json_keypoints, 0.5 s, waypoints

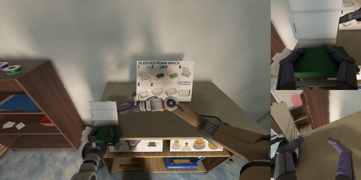R 531 -92 80, 54 77 -34, 73 -63 -26, 67, tips 0 -43 146, 0 41 146. L 440 22 40, 91 -35 -24, -36 -93 0, 66, tips 0 42 146, 0 -41 147. Base. Camera 100 -33 549, 73 -29 -62, -36 -93 0
{"right": {"points": [465.5, -184.6, 120.7, 499.0, -64.9, 91.8, 562.4, -119.7, 68.8], "thumb": [0.0, -42.6, 146.1], "index": [0.0, 40.9, 146.4]}, "left": {"points": [331.6, 63.7, 69.2, 425.2, -17.8, 40.4, 455.7, 62.3, 40.3], "thumb": [0.0, 41.6, 145.9], "index": [0.0, -40.7, 146.6]}, "base": [0.0, 0.0, 0.000]}

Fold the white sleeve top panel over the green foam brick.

{"right": {"points": [501.5, -197.0, 97.1, 536.5, -78.7, 64.9, 601.1, -133.5, 49.2], "thumb": [0.0, -42.4, 146.1], "index": [0.0, 41.5, 146.3]}, "left": {"points": [331.1, 63.8, 62.7, 423.6, -19.0, 31.3, 455.3, 64.7, 31.4], "thumb": [0.0, 42.8, 146.1], "index": [0.0, -42.6, 147.4]}, "base": [0.6, -0.2, 0.000]}
